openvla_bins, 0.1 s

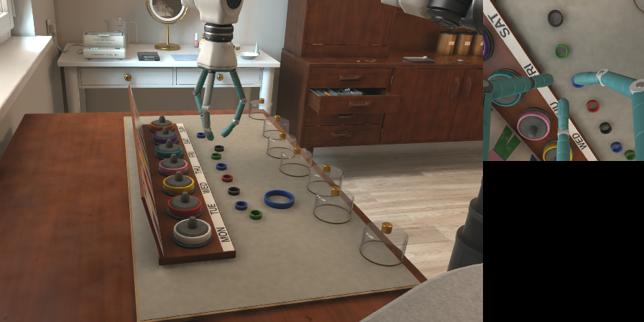R -61 -63 1027, -7 91 40, 70 33 -64, 30, tips 0 -21 198, 19 11 198, -19 11 198. Base. Camera 438, 6 -92 -40

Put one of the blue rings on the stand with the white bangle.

130 133 127 128 128 128 56 128 128 128 128 128 128 128 128 128 128 128 128
